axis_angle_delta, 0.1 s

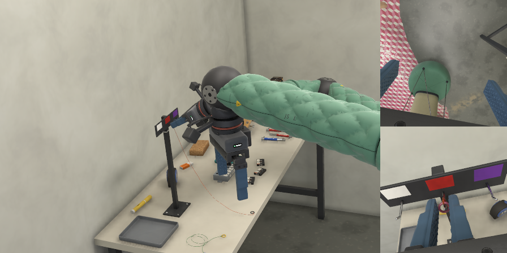R 711 -750 358, 66 -59 -47, -66 -75 1, 15. L 770 -4 515, 0 0 -100, 0 -100 0, 110. Camera 1086 964 1078, -22 -89 -39, -95 28 -11

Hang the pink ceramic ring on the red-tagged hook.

right position: 0.5 -0.4 -0.2; rotation: 0.20 -0.31 -0.93 0.1; gripper: 1.3
left position: 0.0 0.0 0.0; rotation: -0.78 -0.63 0.05 0.1
